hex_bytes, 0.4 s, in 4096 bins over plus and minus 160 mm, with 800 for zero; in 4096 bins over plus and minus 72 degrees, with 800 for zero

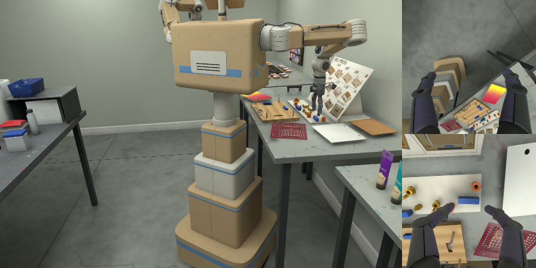R 568 529 1437, 0 100 0, -5 0 -100, 61, tips 0 -39 146, 0 39 146. L -43 281 1984, 0 100 0, 66 0 75, 126, tips 0 75 146, 0 -74 147. Base. Camera 1412, -2 40 92, 100 6 0

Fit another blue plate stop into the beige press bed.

81C7FA95A800800800823800800800800800800800800800800800800000800800800800800800800800800
